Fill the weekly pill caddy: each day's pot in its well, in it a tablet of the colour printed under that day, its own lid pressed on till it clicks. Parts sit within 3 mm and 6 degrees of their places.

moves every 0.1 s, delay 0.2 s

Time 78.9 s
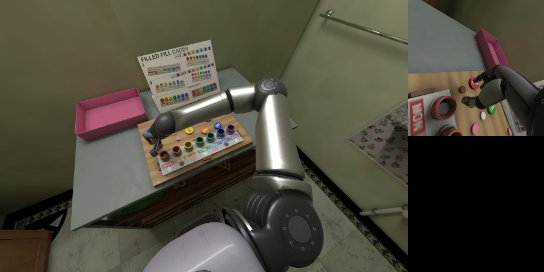C555 R446627324499600500409499542025t513513605i513565606m505537562r492534556e539560319 E474555

R495524505
R498518502
R499510500500499500500
hold
hold
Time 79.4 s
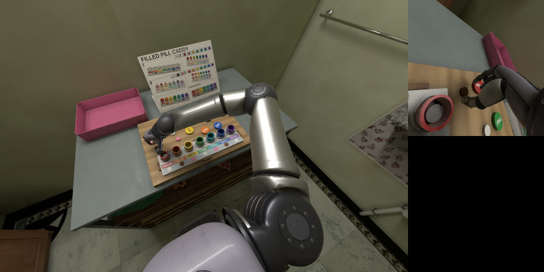C555 R443635327498600501406498533025t513513605i513565606m505537562r492534556e536564319 E474555

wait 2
R500505498t500506500i500494500
R500510498
R501512498t500506500i500493500
R500511499t500505500i500493500
R500507499t500505500i500493500
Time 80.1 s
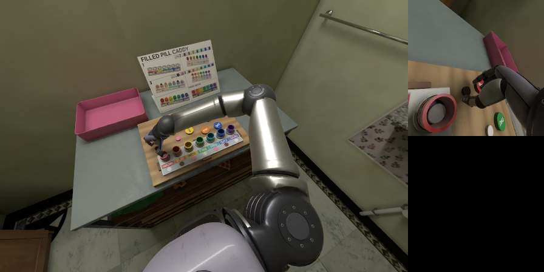C555 R443637327498600500406498533018t513518605i513560606m505537562r492534556e535566320 E474555

Rt499505500i500493500
Rt500505500i501492500
Rt500501499i500496499
Rt500503499i500495498m500500499r500500499
Rm500500498r500500498
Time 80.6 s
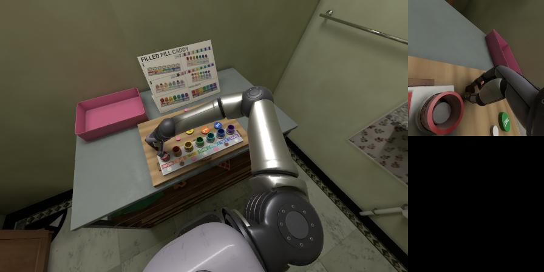C555 R443640327498600500406498533009t513523605i513552607m505537562r492534556e535567320 E474555

Ri501497499
Rm500500498r500500498
R500496499
R500490499
R502479499500502500500e507493499
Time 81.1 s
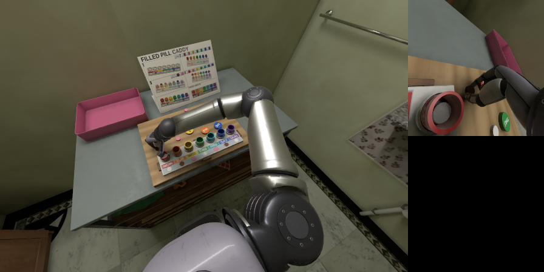C555 R443640327498600500406498533010t512522605i513552606m505537560r492534553e535567320 E474555

R505468498500504500500
R514460495500510500500
R523457492500515500500
R529462490501520500500
R533471489500522500500
